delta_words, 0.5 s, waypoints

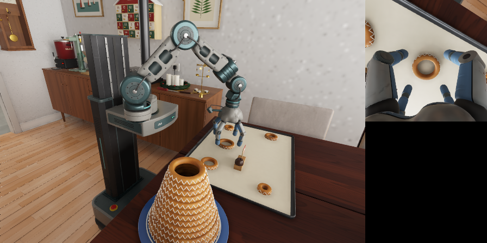R 230 430 780, 0 100 0, 75 0 67, 118, tips 0 -69 158, 68 0 157, 0 68 158, -68 0 158. Base. Camera 478, 2 41 91, 100 -4 0

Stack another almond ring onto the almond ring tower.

R down 7 tipaway 0 open 1t500500500i500500500m500500500r500500500 B500500500
